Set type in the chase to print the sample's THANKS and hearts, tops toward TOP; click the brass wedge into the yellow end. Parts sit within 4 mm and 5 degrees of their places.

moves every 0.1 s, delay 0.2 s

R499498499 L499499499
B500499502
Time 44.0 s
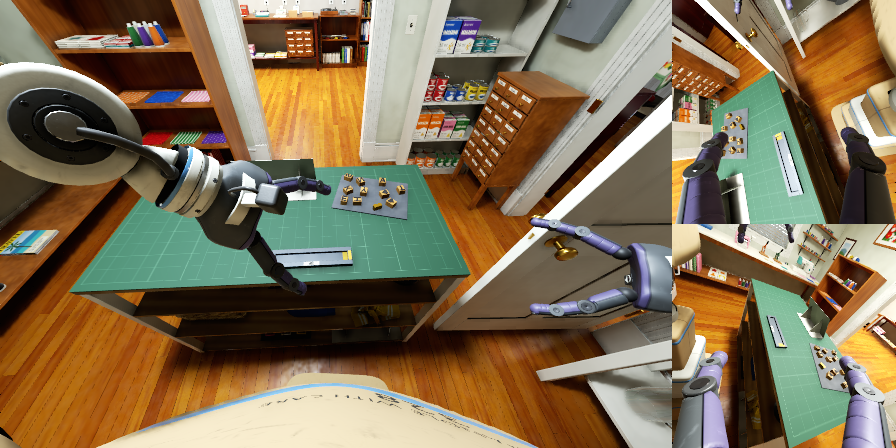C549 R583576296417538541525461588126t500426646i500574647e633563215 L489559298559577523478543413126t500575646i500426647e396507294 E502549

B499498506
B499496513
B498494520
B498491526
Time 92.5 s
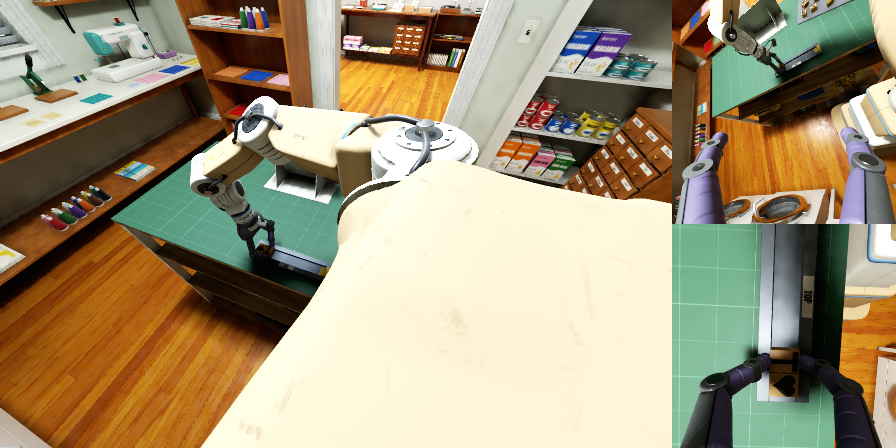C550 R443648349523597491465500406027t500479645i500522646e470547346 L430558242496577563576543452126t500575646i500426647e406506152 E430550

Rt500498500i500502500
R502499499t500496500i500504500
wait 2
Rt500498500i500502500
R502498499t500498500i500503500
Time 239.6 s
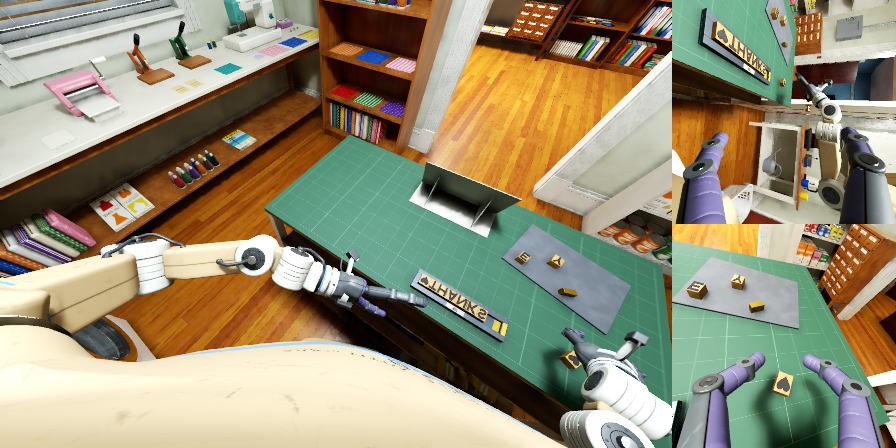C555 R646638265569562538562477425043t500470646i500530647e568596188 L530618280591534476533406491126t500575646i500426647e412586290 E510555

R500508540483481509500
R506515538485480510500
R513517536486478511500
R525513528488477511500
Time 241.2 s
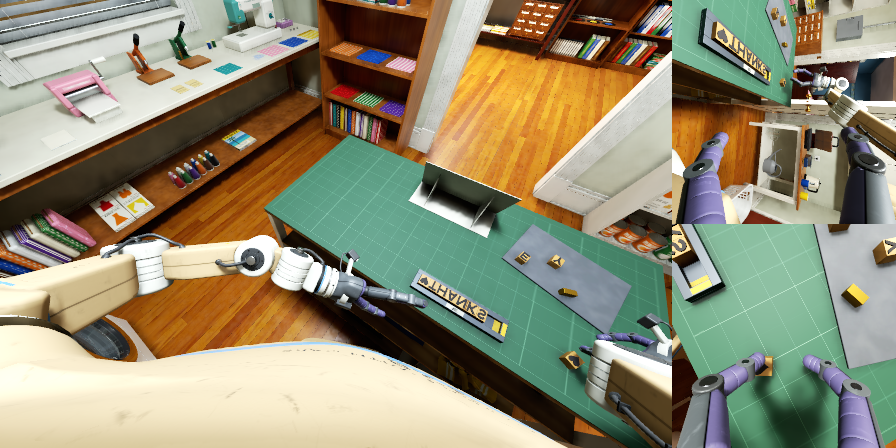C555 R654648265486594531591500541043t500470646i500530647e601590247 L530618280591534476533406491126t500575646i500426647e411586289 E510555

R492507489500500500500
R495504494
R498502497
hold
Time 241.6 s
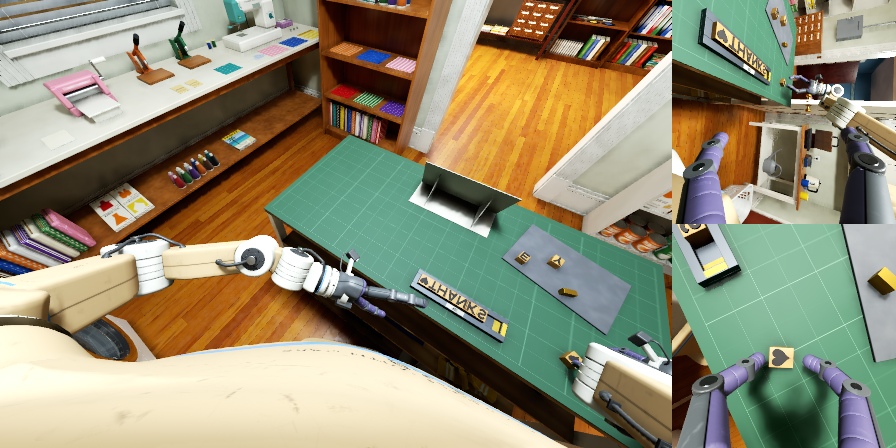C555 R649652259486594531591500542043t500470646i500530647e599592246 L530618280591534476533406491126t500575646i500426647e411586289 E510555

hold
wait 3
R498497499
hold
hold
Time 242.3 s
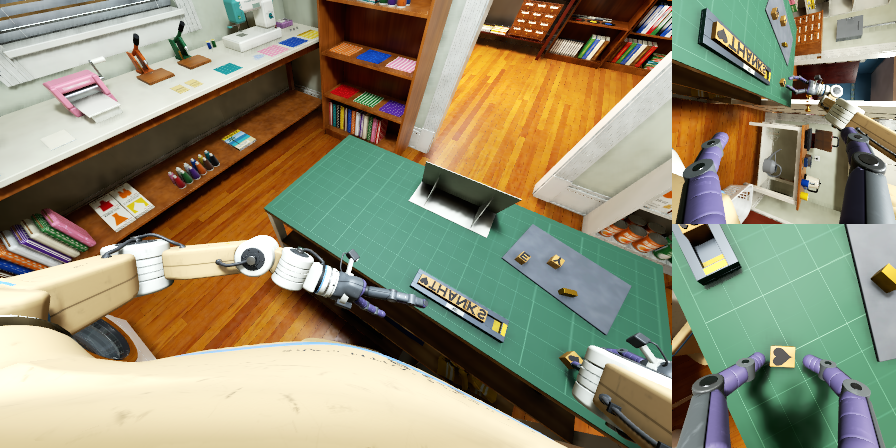C555 R649653259486594531591500542043t500470646i500530647e598592245 L530618280591534476533406491126t500575646i500426647e411586289 E510555

hold
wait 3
R498501500500501500500
R497505500
R497510499500501500500
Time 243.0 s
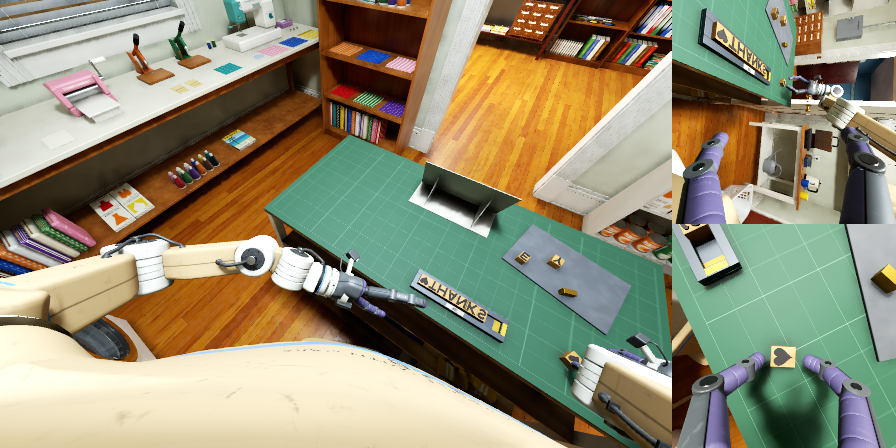C555 R649653259486594531591500542043t500470646i500530647e598592245 L530618280591534476533406491126t500575646i500426647e411586289 E510555

R498512499
R499511499
R499507499
R499502499
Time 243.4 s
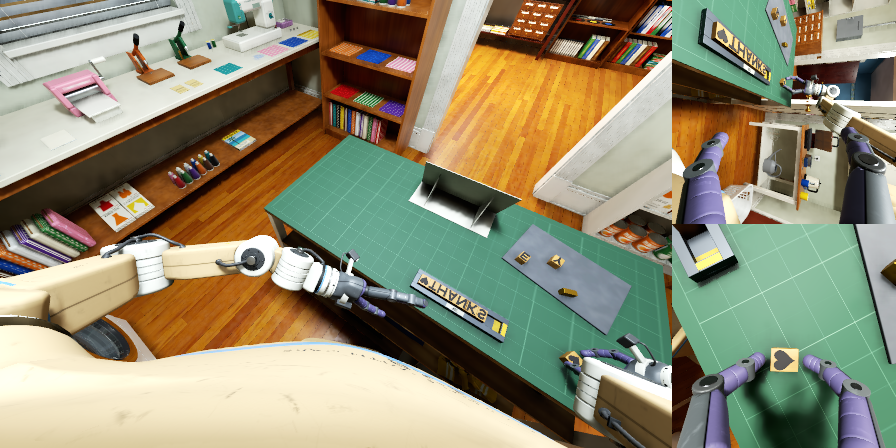C555 R649658259486594531591501541043t500470646i500530647e597594241 L530618280591534476533406491126t500575646i500426647e411586289 E510555

hold
hold
Rt500511500i500488500
Rt500507498i500491498
Rt500504500i500496500
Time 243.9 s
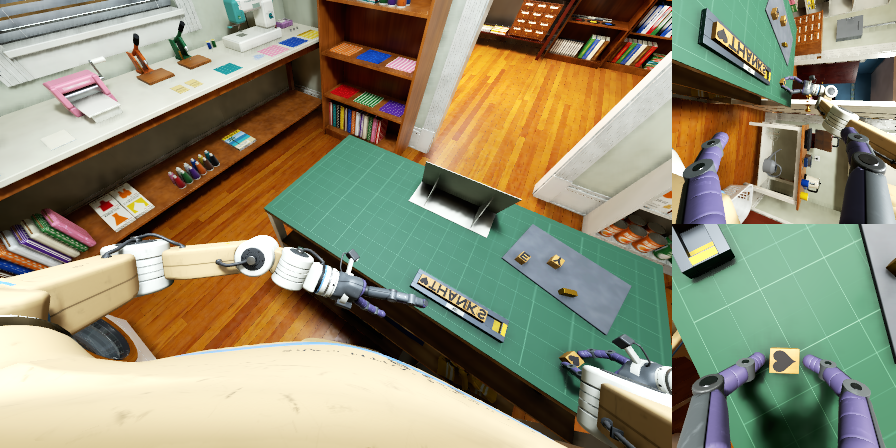C555 R649659259486594531591500541043t500470646i500530647e597595239 L530618280591534476533406491126t500575646i500426647e411586290 E510555

Rt500505499i500494499
Rt500516495i500480493
Rt500525490i500466484
Rt500527488i500462480
Ri500462480
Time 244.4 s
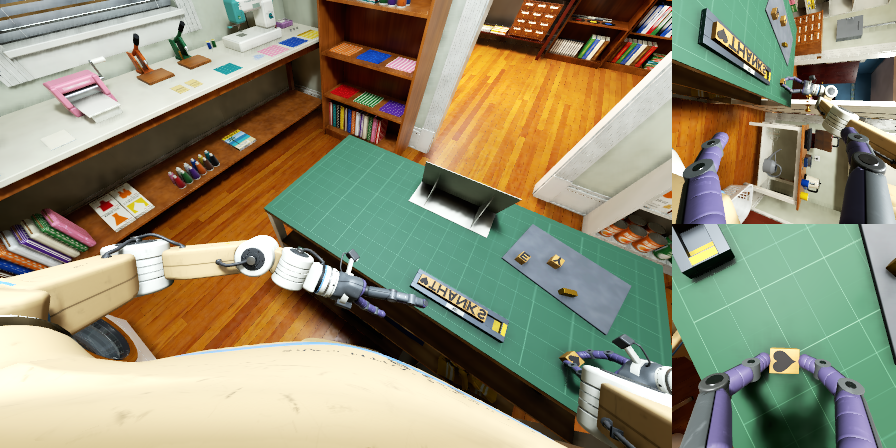C555 R649659259486594531591500541029t500477646i500523647e597595239 L530618280591534476533406491126t500575646i500426647e411586289 E510555

Ri500462481
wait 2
R499494499
R498488500
R493480503501498499500
R485475507502496496500
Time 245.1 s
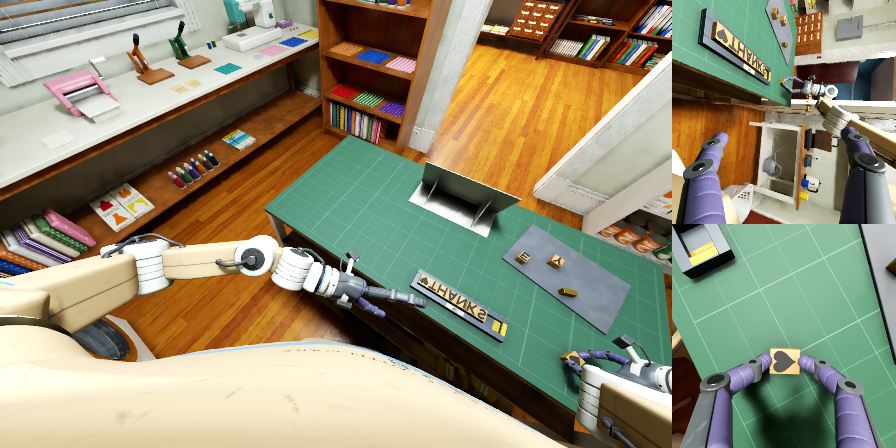C555 R649659259486594531591500541027t500479645i500523646e597595240 L530618280591534476533406491126t500575646i500426647e411586290 E510555

R467474515503491488500e456494549
R449477523503487480500e427496548
R438486529502482483500e422495535
R436497531501479492500e437496515
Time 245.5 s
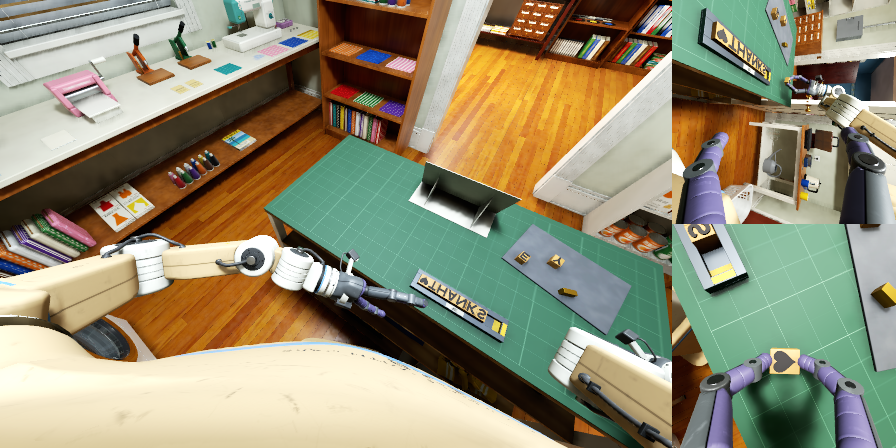C555 R642650262491594533588492546027t500479645i500523646e589592254 L530618280591534476533406491126t500575646i500426647e411586290 E510555

R439506531500477504500e460495507
R444508529498477513500e482492508
R460507521498483512500e497493509
R477504511499490506500e500495507
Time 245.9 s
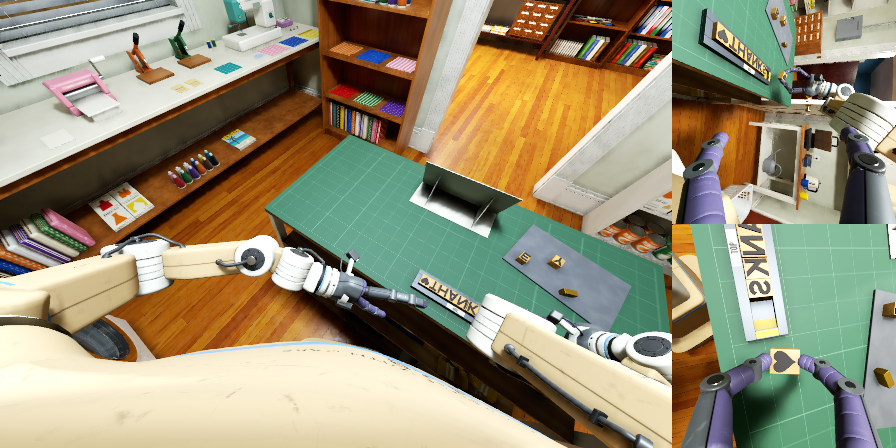C555 R618648275495594533570480568027t500479645i500523646e563590264 L530618280591534476533406491126t500575646i500426647e412586289 E510555

R488501505e501497504
hold
hold
hold
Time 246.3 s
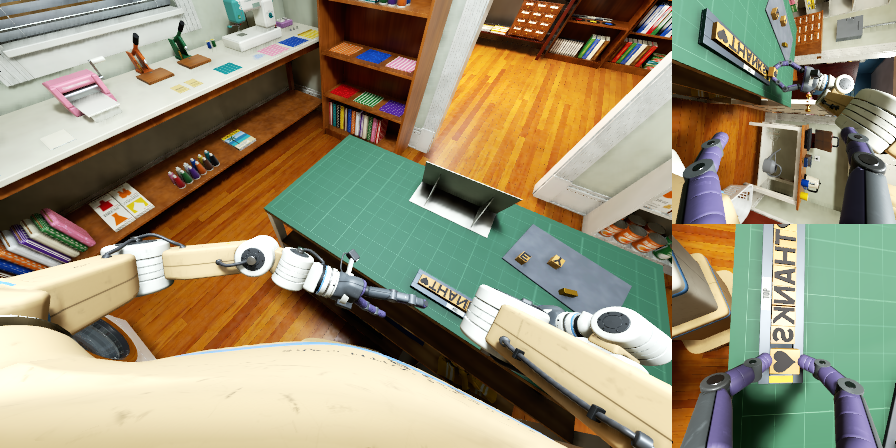C555 R606651281480593529559488580027t500479645i500523646e561587266 L530618280591534476533406491126t500575646i500426647e411586289 E510555

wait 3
R500499499
hold
R500498499500499500500
R500498499
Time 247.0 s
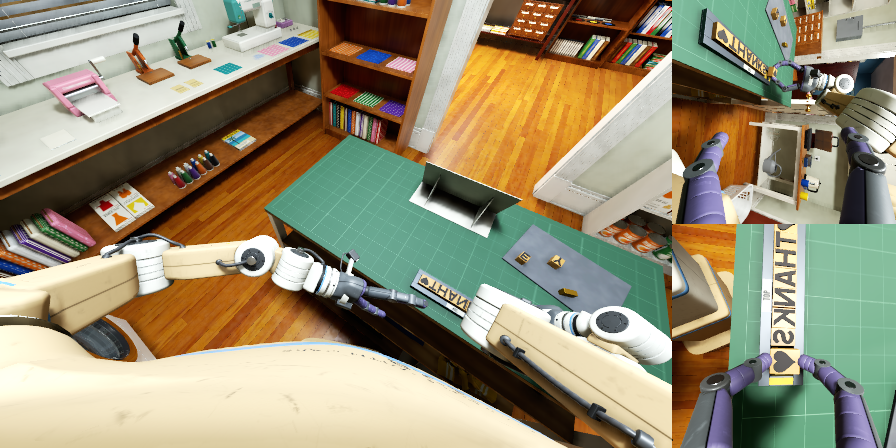C555 R605651281479593529559488580027t500479645i500523646e562587266 L530618280591534476533406491126t500575646i500426647e412586289 E510555

hold
hold
hold
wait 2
R499499499
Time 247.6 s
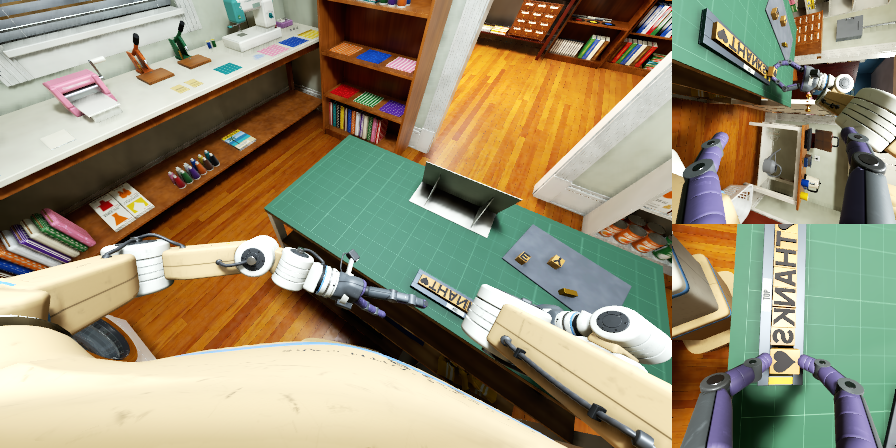C555 R605651281479593529558488580027t500479645i500523646e562587266 L530618280591534476533406491126t500575646i500426647e412586289 E510555

R498502499
R498504499
R499504498
R499504498
R499504499
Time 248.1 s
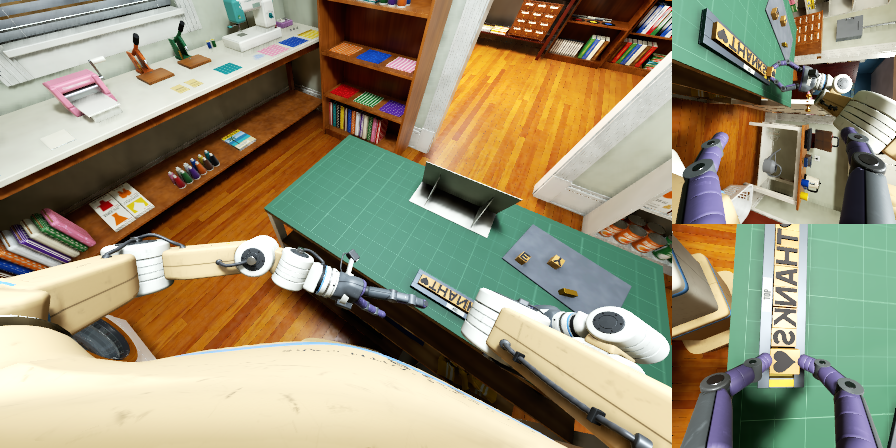C555 R605652281479593529558489580027t500479645i500523646e562588265 L530618280591534476533406491126t500575646i500426647e412586289 E510555

R499504500
R499503499
R498501497
R498499497499501501500
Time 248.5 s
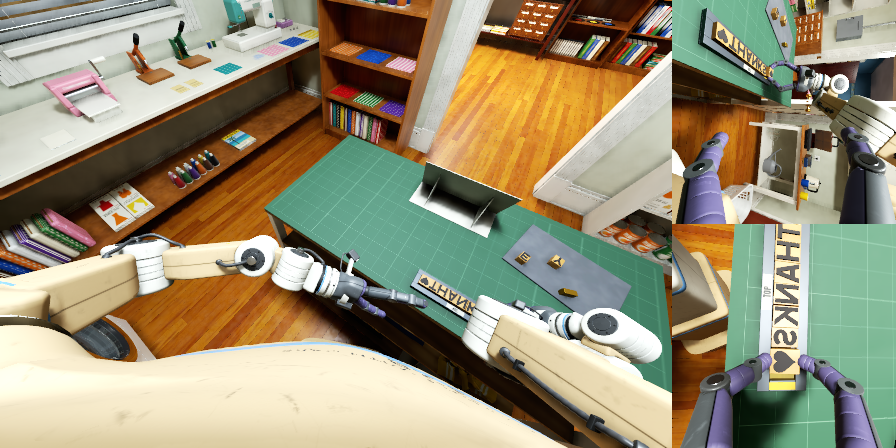C555 R605655282479593529558489580027t500479645i500523646e562590263 L530618280591534476533406491126t500575646i500426647e412586289 E510555

R499499499497501502500
R500501501495500504500
R499502502493500505500
R499503502494500504500
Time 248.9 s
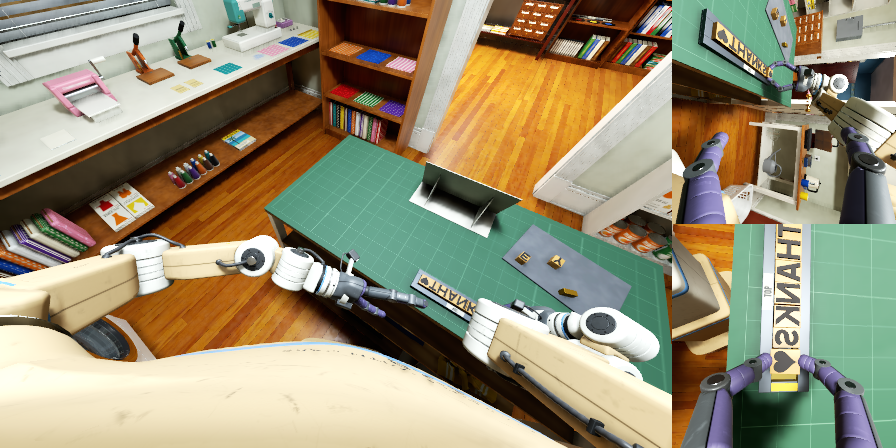C555 R605655281477594526559492580027t500479645i500523646e562591262 L530618280591534476533406491126t500575646i500426647e412586289 E510555

R499503501497500502500e504506491
R499502500e501505492
Re500503496
hold
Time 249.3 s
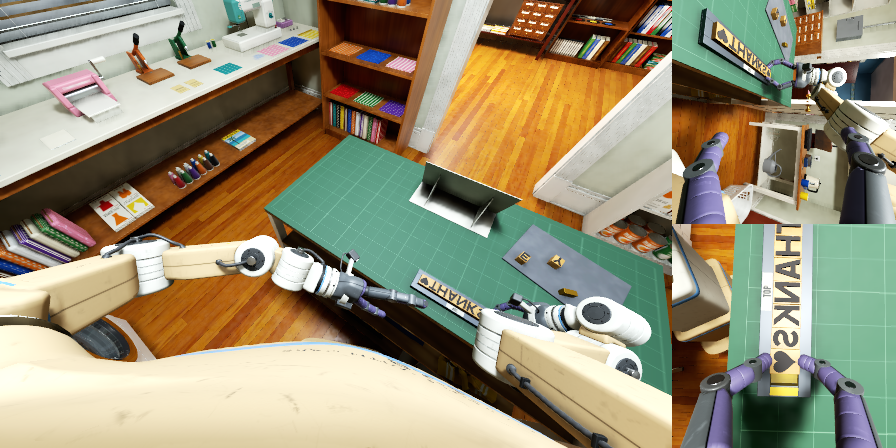C555 R604657282472594520559501581027t500479645i500523646e565593259 L530618280591534476533406491126t500575646i500426647e411586289 E510555

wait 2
Rt500514495i500477492
Rt500501500i500498500
Rt500498500i500502500
Rt500496500i500504500
Rt500494500i500506500
Rt500493500i500506500
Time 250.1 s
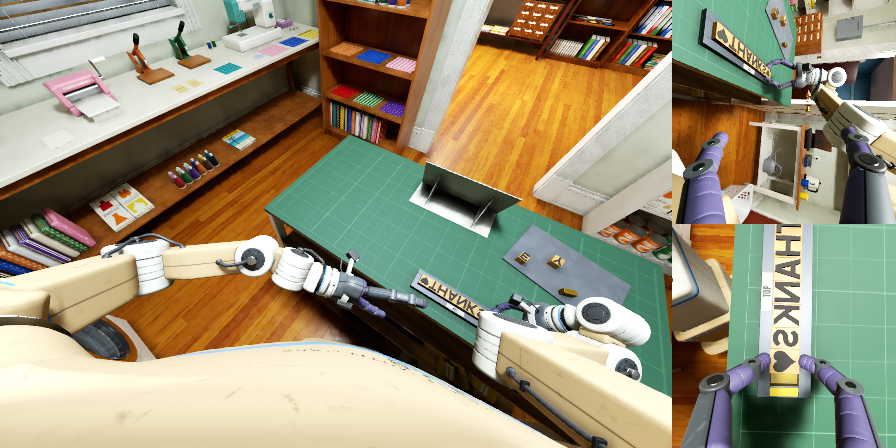C555 R604657282472594520559500580030t500477646i500524646e565593258 L530618280591534476533406491126t500575646i500426647e412586289 E510555

Rt500493500i500506500
Rt500495500i500506500
R500497499t500498500i500504501
R500494499t500501500
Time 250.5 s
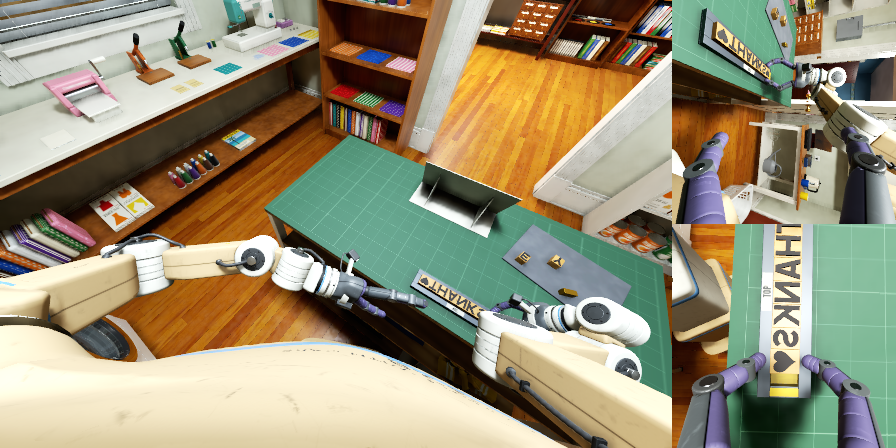C555 R604657282472594520559500580042t500470646i500529646e565593258 L530618280591534476533406491126t500575646i500426647e412586289 E510555

R500488500500499500500t500502500i500499500e496496506
R502482502501497499500i500497500e493496506
R507478509504492497500e496496506
R516478519509484492500i500498500
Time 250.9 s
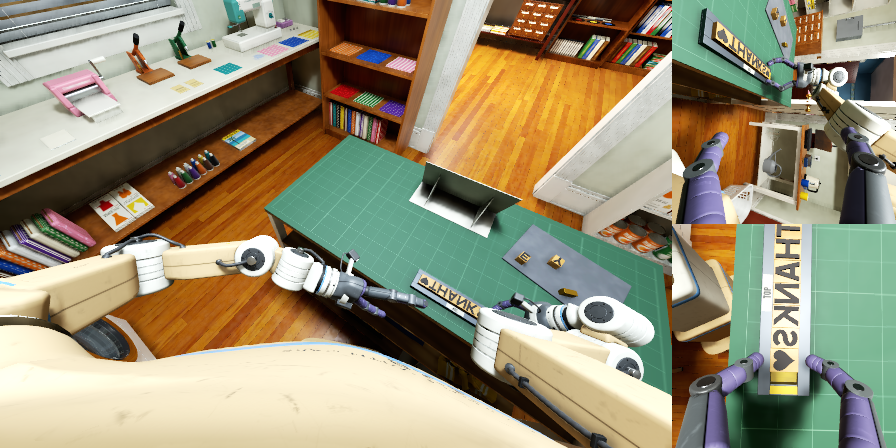C555 R604655282472594520559500581047t500469646i500533647e564592260 L530618280591534476533406491126t500575646i500426647e411586289 E510555

R527482530514475483500
R539489539516466472500e518511483
R547494541515459465500e533521462
R550497536509456465500e556520449
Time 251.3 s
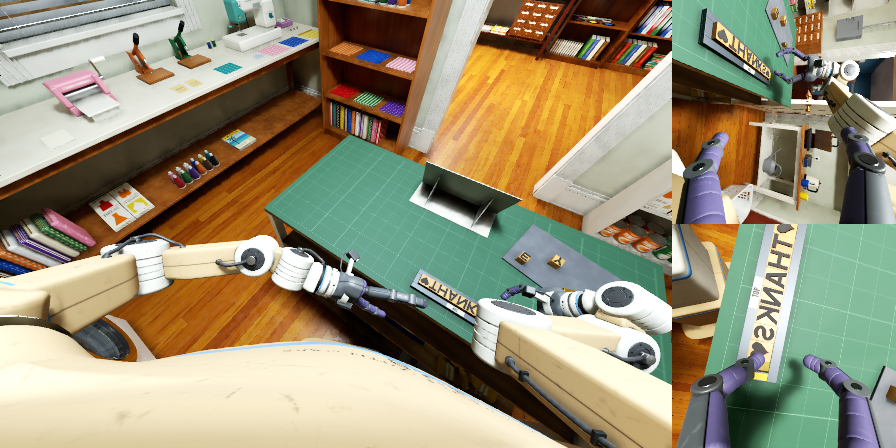C555 R612647290479594526539484591044t500470646i500530647e566590263 L530618280591534476533406491126t500575646i500426647e412586289 E510555

R553499526504454469500
R556502514500453476500
R562502503499451481500
R564504493500453484500
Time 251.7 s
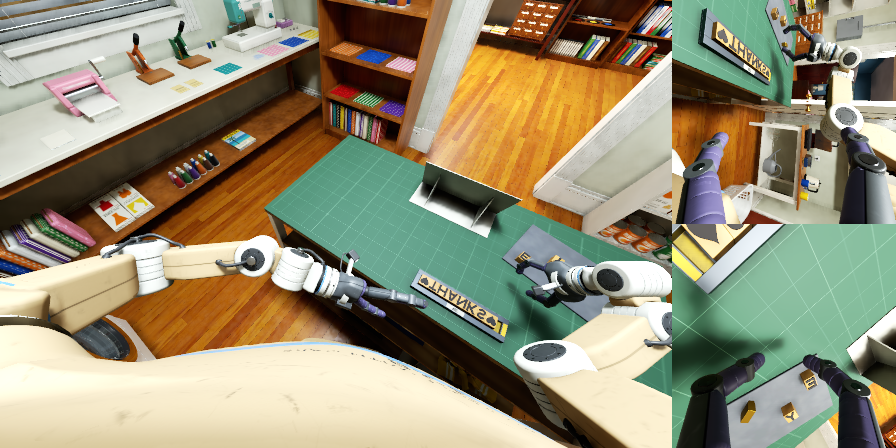C555 R633646306506594533468470590043t500470646i500530647e586597246 L530618280591534476533406491126t500575646i500426647e411586289 E510555

R561506486500458485500
R551507483499466485500
R537506485498476487500
R522504490499486491500
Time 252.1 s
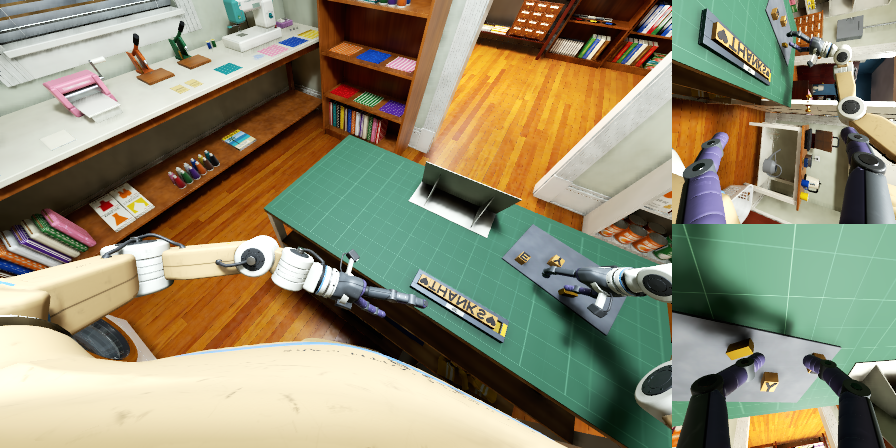C555 R658649305505593535414486549044t500470646i500530647e615582239 L530618280591534476533406491126t500575646i500426647e411586289 E510555

R510502494500494495500
hold
hold
hold
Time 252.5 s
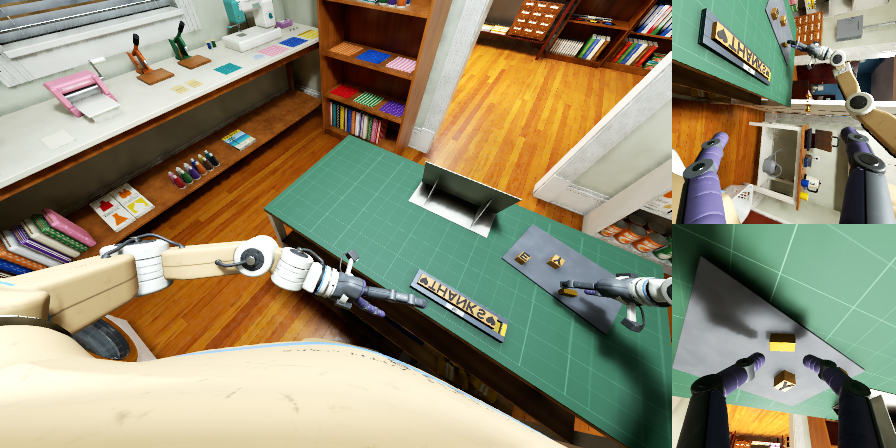C555 R670652302509593536404499527044t500470646i500530647e622575240 L530618280591534476533406491126t500575646i500426647e411586289 E510555

hold
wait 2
R497497499
hold
hold
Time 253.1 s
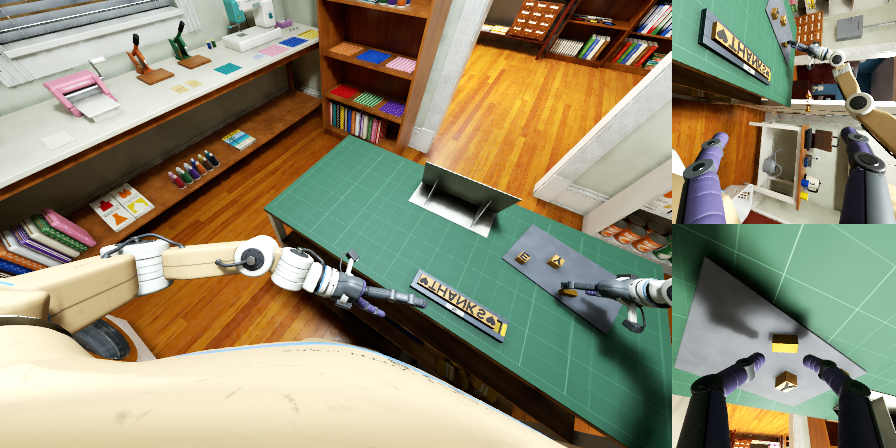C555 R670652301509593536404499527044t500470646i500530647e622575240 L530618280591534476533406491126t500575646i500426647e411586289 E510555

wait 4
R498500499
R497504499500501500500
R497509499
R498512498
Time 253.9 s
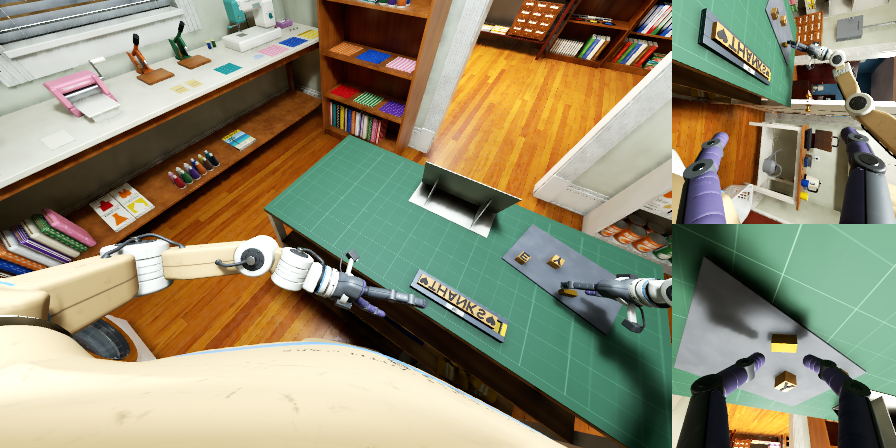C555 R670652301509593536404499527044t500470646i500530647e622575239 L530618280591534476533406491126t500575646i500426647e411586289 E510555

R498510499
R498506499
R498502499500500499500
hold
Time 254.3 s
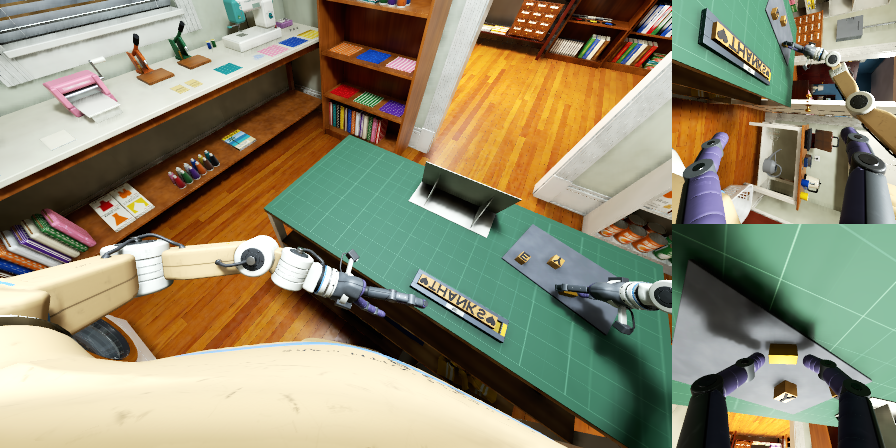C555 R669657301509593535404499528044t500470646i500530647e621575241 L530618280591534476533406491126t500575646i500426647e411586289 E510555

hold
hold
Rt500511500i500488500
hold
Rt500502500i500496499
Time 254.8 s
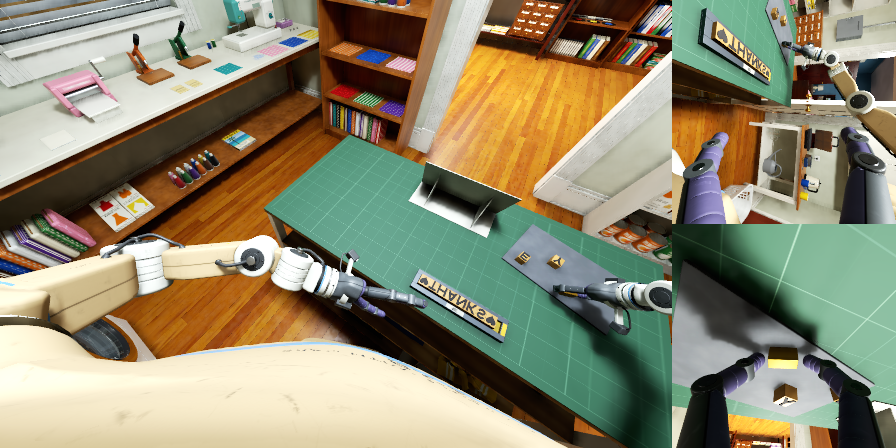C555 R669658301510593535404500528044t500470646i500530647e621575242 L530618280591534476533406491126t500575646i500426647e411586289 E510555

Rt500508497i500486495
Rt500518492i500472487
Rt500526488i500464482
Rt500525489i500466483
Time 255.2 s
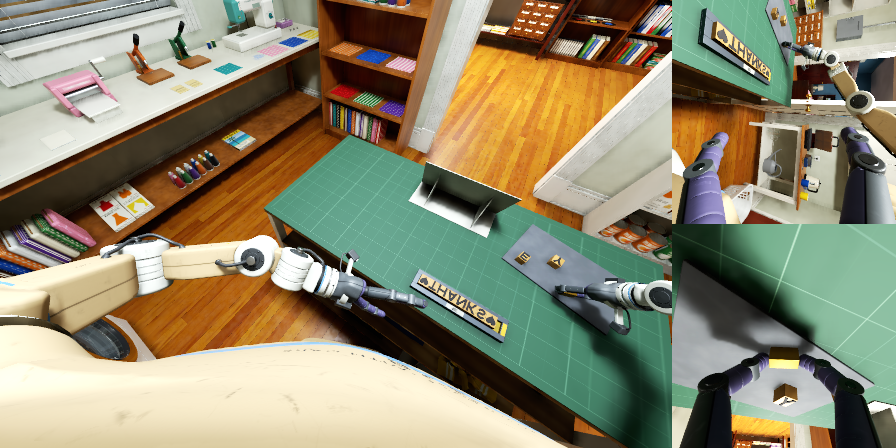C555 R669658301510593535404500528031t500476646i500523646e621575242 L530618280591534476533406491126t500575646i500426647e411586289 E510555

Rt500526489i500464482
hold
hold
R498493498
R497488498500501500500
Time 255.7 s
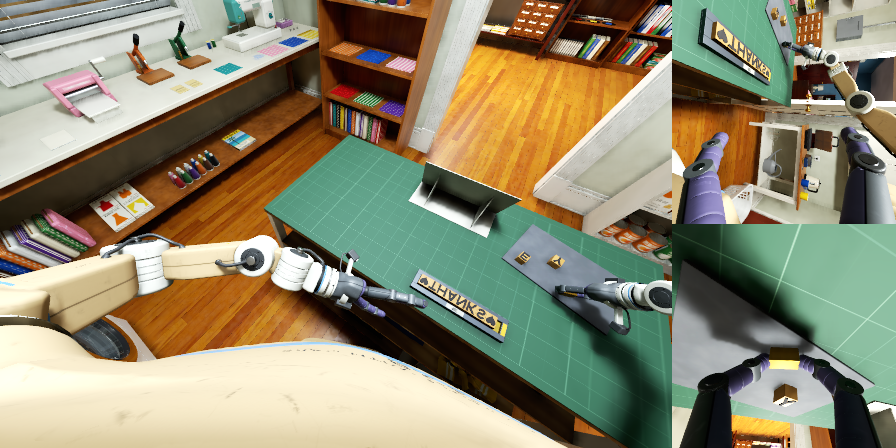C555 R669658301510593535404500528027t500478645i500522645e621575242 L530618280591534476533406491126t500575646i500426647e411586289 E510555

R495481498500503500500
R490476497500507500500
R479476493500516500500
R469479490500525500500e471533481
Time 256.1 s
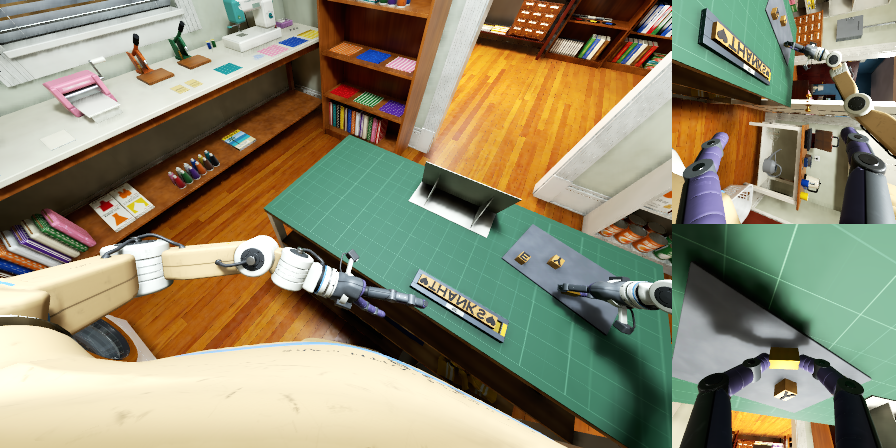C555 R669655301511593535404500530027t500478645i500522645e620577239 L530618280591534476533406491126t500575646i500426647e411586289 E510555

R459485486501533502500e457538488
R448491482502545505500e441541495
R439496478504553507500e430538496
R434498476507557509500
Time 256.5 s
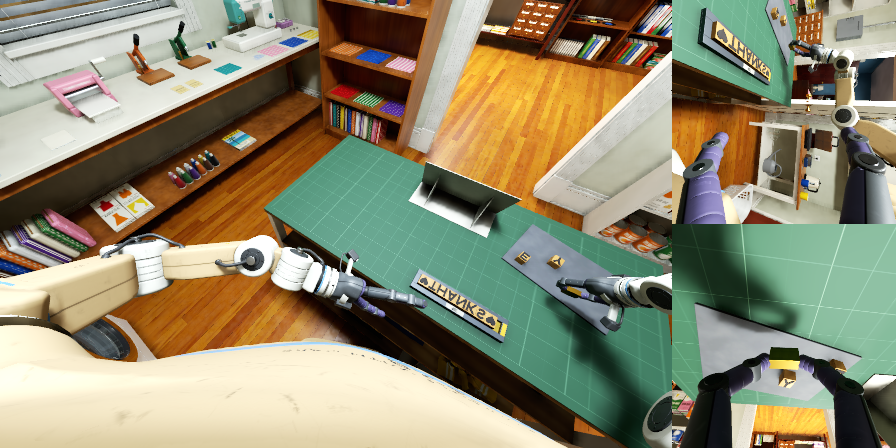C555 R658647298521593530419499559027t500478645i500522645e609590231 L530618280591534476533406491126t500575646i500426647e411586289 E510555

R435500476508557507500
R436504478505556502500
R439509480500553498500
R446512482497547498500
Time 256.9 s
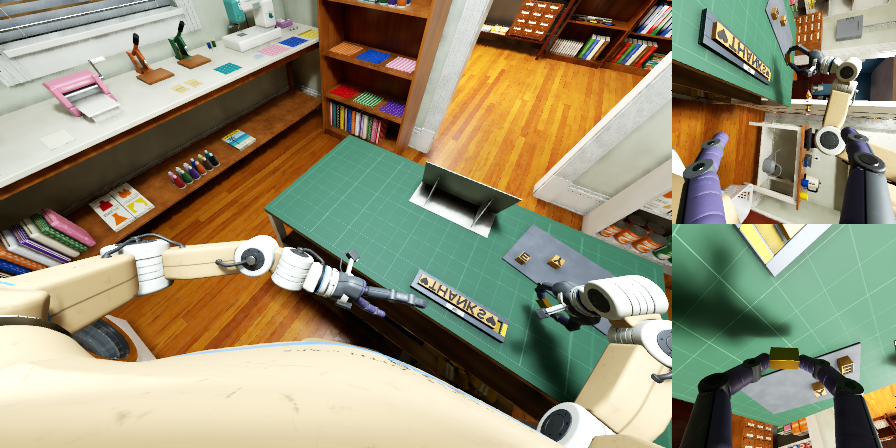C555 R636645289530594519476488596027t500478645i500522645e583602224 L530618280591534476533406491126t500575646i500426647e411586289 E510555

R458511486497538499500
R473508491498524500500
R486504495499512500500
hold
